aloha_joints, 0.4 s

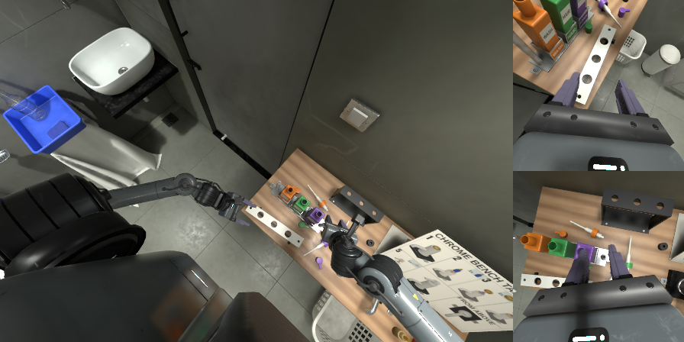R joints 58 51 -100 121 -29 -55 -74, 420 -145 1096, 53 15 -83, 34 -94 5, 37. L joints -28 38 -19 115 -39 -17 -173, 243 112 1017, 25 -68 -69, -94 -34 -1, 66. Torso joints 712. Base. Camera 200 35 1816, 24 21 -95, 66 -76 0
[-0.496, 0.665, -0.336, 2.009, -0.689, -0.304, -3.011, 0.70, 1.015, 0.885, -1.748, 2.107, -0.510, -0.956, -1.299, 0.39, 0.712, 0.000, 0.000, 0.000]

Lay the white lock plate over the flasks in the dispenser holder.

[-0.095, 0.583, -0.718, 1.747, -0.676, -0.283, -3.008, 0.70, 1.164, 1.151, -1.857, 2.015, -0.444, -0.301, -1.934, 0.39, 0.711, 0.000, 0.000, 0.000]
